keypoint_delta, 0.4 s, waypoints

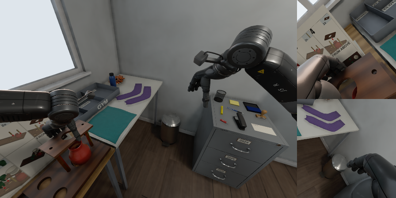R 201 235 379, 0 100 0, -14 0 99, 96, tips 15 -12 123, 21 106 124, 4 106 125, -13 107 122, -28 104 102. L -326 385 305, 0 100 0, 92 0 -40, 84, tips 15 3 124, 21 -97 126, 4 -97 125, -12 -97 122, -28 -94 107. Base. Camera 1350, 1 55 83, 100 -1 0

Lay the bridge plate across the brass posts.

R500500500 L499504500488500507514500494t501473500i500517501m500508500r501504500l500501500 B500500500
